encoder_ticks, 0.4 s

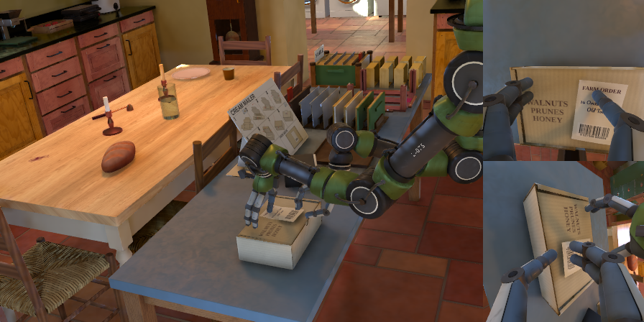R joints -24 4 110 12 -106 22, 537 0 126, 67 25 -70, 74 -7 67, 18, tips 0 -18 145, 12 17 146, -12 17 147. L joints -15 31 71 32 -88 98, 665 27 103, 17 10 -98, -9 -99 -12, 90, tips 0 53 146, 12 -54 147, -12 -54 147. Torso joints 624. Base. Camera 43 1287 915, 43 -81 -41, -90 -42 -11
1773,2095,3300,2184,840,2295,18,0,-18,145,12,17,146,-12,17,147,1879,2405,2853,2408,1046,3167,90,0,53,146,12,-54,147,-12,-54,147,624,0,0,2048

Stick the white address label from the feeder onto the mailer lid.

1790,2213,3132,2234,825,2298,19,0,-19,145,12,17,146,-12,18,146,1876,2404,2853,2393,1048,3170,87,0,50,147,12,-54,147,-12,-54,147,624,0,0,2048
